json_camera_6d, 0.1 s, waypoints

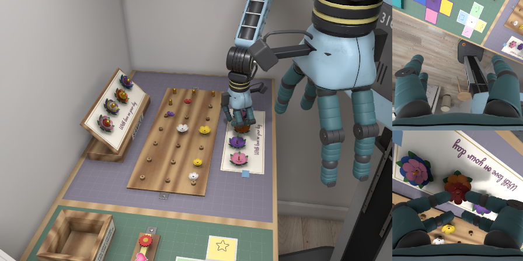R 126 -19 1132, 1 79 61, 35 57 -74, 19, tips 19 -17 109, 19 19 109, -19 14 108, -19 -14 108. L 144 3 434, 2 78 62, -20 -60 77, 112, tips 19 66 131, 19 -66 131, -19 -66 131, -19 66 131. Base. Camera 715, -2 -78 -62
{"right": {"position": [0.126, -0.019, 1.132], "rotation": [0.936, -0.227, 0.269, 0.352, 0.571, -0.742], "gripper": 0.019, "thumb": [0.019, -0.017, 0.109], "index": [0.019, 0.019, 0.109], "middle": [-0.019, 0.014, 0.108], "ring": [-0.019, -0.014, 0.108]}, "left": {"position": [0.144, 0.003, 0.434], "rotation": [-0.979, 0.144, -0.146, -0.204, -0.604, 0.771], "gripper": 0.112, "thumb": [0.019, 0.066, 0.131], "index": [0.019, -0.066, 0.131], "middle": [-0.019, -0.066, 0.131], "ring": [-0.019, 0.066, 0.131]}, "base": [0.000, 0.000, 0.000]}

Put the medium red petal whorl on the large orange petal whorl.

{"right": {"position": [0.125, -0.014, 1.136], "rotation": [0.937, -0.226, 0.265, 0.348, 0.572, -0.743], "gripper": 0.004, "thumb": [0.019, -0.015, 0.108], "index": [0.019, 0.015, 0.107], "middle": [-0.019, 0.015, 0.108], "ring": [-0.019, -0.014, 0.108]}, "left": {"position": [0.143, 0.003, 0.434], "rotation": [-0.979, 0.144, -0.146, -0.204, -0.604, 0.770], "gripper": 0.112, "thumb": [0.019, 0.066, 0.131], "index": [0.019, -0.066, 0.131], "middle": [-0.019, -0.066, 0.131], "ring": [-0.019, 0.066, 0.131]}, "base": [0.000, 0.000, 0.000]}
